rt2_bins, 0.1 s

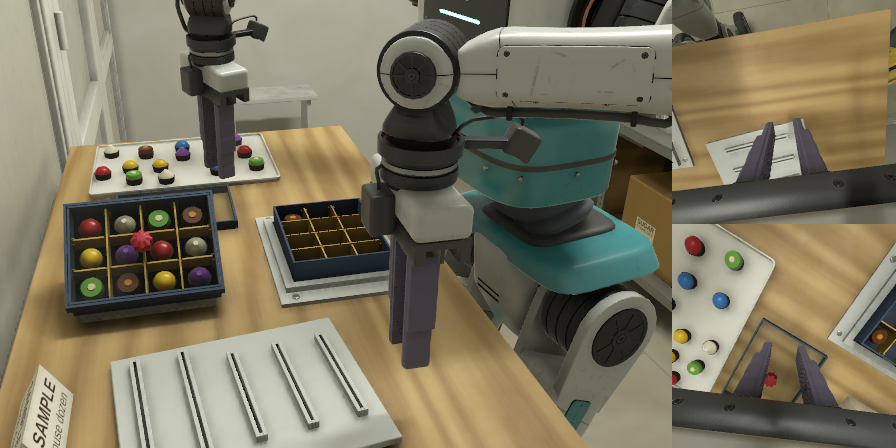R 438 -201 74, 0 -6 -100, -24 97 -6, 37. L 385 339 87, 0 0 -100, 16 99 0, 28. Base. Camera 647 807 475, -33 -83 -45, -93 37 0

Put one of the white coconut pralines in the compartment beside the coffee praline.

0 137 111 127 131 128 140 181 128 128 128 128 128 128 199 128 128 128
